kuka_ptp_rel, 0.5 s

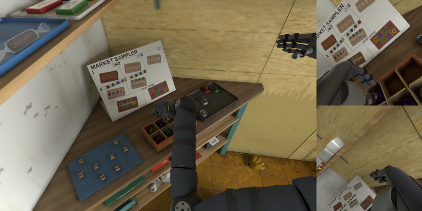R joints 78 24 -51 144 25 -104 146, 440 4 418, 52 84 -19, 85 -53 0, 96, tips 15 -12 123, 21 106 124, 4 106 125, -13 107 122, -28 104 102. L joints 39 54 -34 103 32 -73 41, 605 372 84, 12 11 -99, -97 -18 -14, 13, tips 15 -33 124, 24 -61 126, 7 -61 125, -10 -41 65, -21 -39 59. Torso joints 658. Camera 125 591 693, 65 -26 -71, -41 -91 -3

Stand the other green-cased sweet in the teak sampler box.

R: PTP_REL {A1 0.05, A2 -0.09, A3 -0.06, A4 0.03, A5 -0.04, A6 -0.11, A7 0.04}
L: PTP_REL {A1 8.53, A2 -11.44, A3 -5.09, A4 -4.09, A5 2.76, A6 -1.74, A7 -10.50}
L: SET_ring({ring_x 0.0, ring_y 1.0, ring_z 0.6})
